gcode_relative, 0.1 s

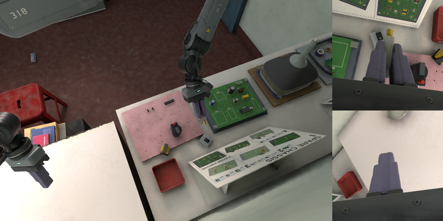R 358 -274 273, 59 -5 -80, -56 -75 -36, 0. L 406 300 166, 65 -13 -75, -18 -98 0, 13. Base. Camera 644 -26 970, -37 24 -90, 56 83 0

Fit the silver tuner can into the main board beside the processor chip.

T1 G91 G1 X0.0 Y0.0 Z0.0 A0.0 B0.0 C0.0 S0.3
T2 G91 G1 X5.5 Y23.6 Z-0.1 A0.0 B0.1 C-0.2 S0.2
